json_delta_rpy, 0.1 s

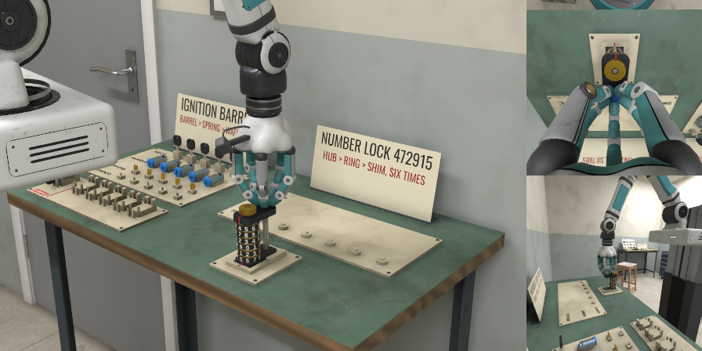R 497 24 114, 0 0 -100, 70 72 0, 13, tips 0 -14 146, 14 -5 147, 9 12 147, -9 11 147, -13 -5 147. Base. Camera -225 -894 593, 58 74 -35, 78 -62 -1

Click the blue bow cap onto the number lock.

{"arm": {"position": {"x": 0.0, "y": 0.0, "z": -2.0}, "grip": 0.00, "thumb": {"thumb_x": 0.0, "thumb_y": -3.1, "thumb_z": 1.0}, "index": {"index_x": 4.0, "index_y": -1.1, "index_z": 2.0}, "middle": {"middle_x": 2.0, "middle_y": 4.1, "middle_z": 2.1}, "ring": {"ring_x": -2.1, "ring_y": 4.1, "ring_z": 2.1}, "little": {"little_x": -4.1, "little_y": -1.0, "little_z": 2.1}}}
